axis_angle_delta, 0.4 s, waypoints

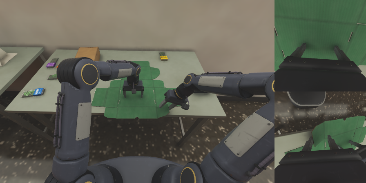R 426 -162 852, 0 42 -91, 0 91 42, 50. L 539 25 815, 0 0 -100, 0 100 0, 100. Base. Head 0 50. Camera 47 -1 1442, 64 0 -77, 0 -100 0

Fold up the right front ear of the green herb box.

right position: 0.0 5.3 3.0; rotation: -0.09 0.70 0.71 0.1; gripper: 5.0
left position: -0.1 0.0 -1.2; rotation: -0.12 0.96 0.23 0.2; gripper: 10.0
base: 0.0 0.0 0.0
